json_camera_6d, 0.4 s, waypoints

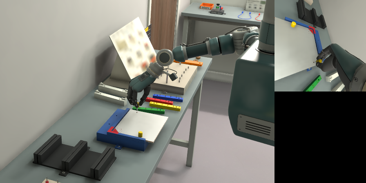R 3 50 1602, -13 82 56, -88 17 -45, 7, tips 15 35 124, 22 56 126, 4 59 125, -13 51 122, -28 53 109. Base. Camera 815, 4 -90 -43
{"arm": {"position": [0.003, 0.050, 1.602], "rotation": [0.465, 0.545, -0.697, -0.876, 0.169, -0.452], "gripper": 0.007, "thumb": [0.015, 0.035, 0.124], "index": [0.022, 0.056, 0.126], "middle": [0.004, 0.059, 0.125], "ring": [-0.013, 0.051, 0.122], "little": [-0.028, 0.053, 0.109]}, "base": [0.000, 0.000, 0.000]}

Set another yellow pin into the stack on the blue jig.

{"arm": {"position": [0.003, 0.058, 1.606], "rotation": [0.464, 0.546, -0.698, -0.876, 0.168, -0.451], "gripper": 0.000, "thumb": [0.018, 0.047, 0.121], "index": [0.021, 0.048, 0.123], "middle": [0.005, 0.054, 0.123], "ring": [-0.013, 0.051, 0.122], "little": [-0.028, 0.053, 0.109]}, "base": [0.000, 0.000, 0.000]}
